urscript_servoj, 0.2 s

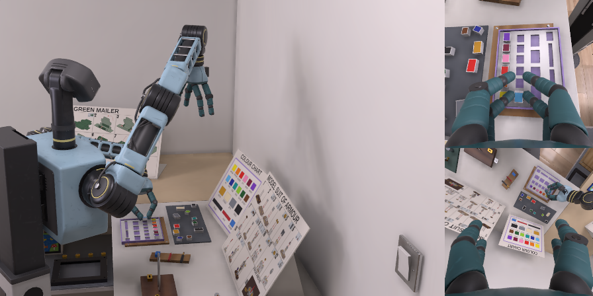R joints 142 -7 -125 32 -30 116 127, 472 -32 464, 0 0 -100, 0 100 0, 112, tips 19 -66 131, 19 66 131, -19 66 131, -19 -66 131. L joints 65 62 -79 105 110 -71 5, 409 165 41, -20 -54 -82, -89 46 -9, 10, tips 19 13 131, 19 -13 131, -19 -14 131, -19 14 131. Torso joints 643. Base. Camera -627 -1516 931, 60 73 -31, 78 -63 2
servoj([2.4741, -0.1237, -2.1759, 0.5596, -0.5282, 2.0167, 2.2089]) # right
rq_move(0) # right
set_thumb([0.019, -0.066, 0.131]) # right
set_index([0.019, 0.066, 0.131]) # right
set_middle([-0.019, 0.066, 0.131]) # right
set_ring([-0.019, -0.066, 0.131]) # right
servoj([1.1392, 1.0855, -1.3861, 1.8277, 1.9252, -1.2320, 0.0911]) # left
rq_move(231) # left
set_thumb([0.019, 0.013, 0.131]) # left
set_index([0.019, -0.013, 0.131]) # left
set_middle([-0.019, -0.014, 0.131]) # left
set_ring([-0.019, 0.014, 0.131]) # left
set_torso([0.643])
set_base([0.000, 0.000, 0.0000])

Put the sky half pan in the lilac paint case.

servoj([1.1257, 1.0868, -1.3904, 1.8244, 1.9178, -1.2159, 0.0879]) # left
rq_move(230) # left
set_index([0.019, -0.014, 0.131]) # left
set_middle([-0.019, -0.007, 0.129]) # left
set_ring([-0.019, 0.008, 0.129]) # left
set_base([0.000, 0.000, 0.0001])
